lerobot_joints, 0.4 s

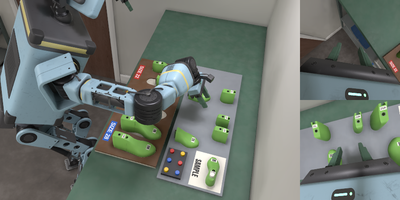R joints 129 52 -107 97 -117 77 89, 621 -378 95, 41 -32 -86, -63 -78 -1, 51. L joints 127 70 -84 118 -100 84 49, 520 347 187, 42 0 -91, 0 -100 0, 53. Torso joints 366. Base. Camera 50 -1114 1099, 25 62 -74, 92 -38 0
{"right_j1.pos": 129.1, "right_j2.pos": 52.3, "right_j3.pos": -106.8, "right_j4.pos": 97.0, "right_j5.pos": -117.3, "right_j6.pos": 77.2, "right_j7.pos": 89.1, "right_grip.pos": 46, "left_j1.pos": 127.2, "left_j2.pos": 69.8, "left_j3.pos": -84.0, "left_j4.pos": 118.0, "left_j5.pos": -100.4, "left_j6.pos": 83.7, "left_j7.pos": 48.5, "left_grip.pos": 48, "t1.pos": 366.3, "forward.pos": 0.0, "left.pos": 0.0, "turn_left.pos": 0.0}

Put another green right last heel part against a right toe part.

{"right_j1.pos": 126.8, "right_j2.pos": 53.5, "right_j3.pos": -104.9, "right_j4.pos": 81.7, "right_j5.pos": -114.0, "right_j6.pos": 70.6, "right_j7.pos": 74.1, "right_grip.pos": 46, "left_j1.pos": 126.9, "left_j2.pos": 69.9, "left_j3.pos": -84.3, "left_j4.pos": 118.0, "left_j5.pos": -100.7, "left_j6.pos": 83.4, "left_j7.pos": 48.6, "left_grip.pos": 48, "t1.pos": 369.3, "forward.pos": 0.0, "left.pos": -0.1, "turn_left.pos": 0.0}
